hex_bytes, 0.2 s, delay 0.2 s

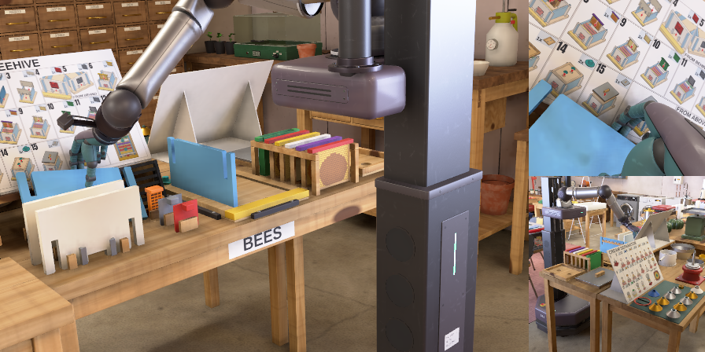R -420 386 1402, -27 95 15, -52 -27 81, 57, tips 15 11 124, 24 84 126, 6 83 125, -10 40 66, -21 39 59. Base. Camera 501, -1 28 96, 100 5 0

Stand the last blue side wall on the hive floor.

8007E57CA83F8077F46CD8008008007F37FE80A8007F380D800800800800800800800800800
